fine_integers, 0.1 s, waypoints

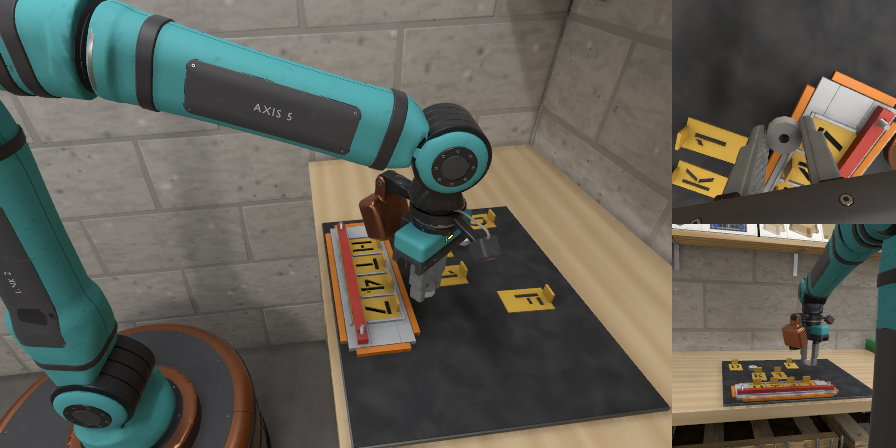R 623 133 80, 0 1 -100, -55 -84 -1, 29. Camera 605 -293 507, -21 77 -60, 97 24 -3
62324,13318,7976,-30039,8985,-45,2894

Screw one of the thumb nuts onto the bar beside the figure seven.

57210,8903,7753,-30960,5403,20,0
